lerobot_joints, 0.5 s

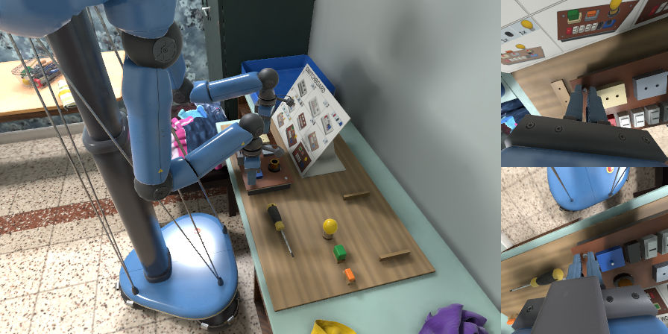R joints -22 -18 122 0 -104 -147, 303 -125 880, 0 0 -100, 19 98 0, 13. L joints -12 1 103 0 -104 163, 431 139 874, 0 0 -100, -49 -87 0, 13. Torso joints 753. Base. Camera 111 -872 1681, 18 70 -69, 97 -24 0
{"right_j1.pos": -22.1, "right_j2.pos": -17.9, "right_j3.pos": 122.2, "right_j4.pos": -0.1, "right_j5.pos": -104.2, "right_j6.pos": -146.7, "right_grip.pos": 13, "left_j1.pos": -12.3, "left_j2.pos": 0.9, "left_j3.pos": 103.3, "left_j4.pos": 0.0, "left_j5.pos": -104.4, "left_j6.pos": 163.0, "left_grip.pos": 13, "t1.pos": 753.2, "forward.pos": 0.0, "left.pos": 0.0, "turn_left.pos": 0.0}

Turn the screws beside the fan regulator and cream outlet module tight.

{"right_j1.pos": -22.2, "right_j2.pos": -18.2, "right_j3.pos": 119.8, "right_j4.pos": -0.1, "right_j5.pos": -101.5, "right_j6.pos": -162.3, "right_grip.pos": 13, "left_j1.pos": -12.3, "left_j2.pos": 0.8, "left_j3.pos": 102.0, "left_j4.pos": 0.0, "left_j5.pos": -103.0, "left_j6.pos": 164.4, "left_grip.pos": 13, "t1.pos": 753.1, "forward.pos": -0.1, "left.pos": 0.0, "turn_left.pos": 0.0}
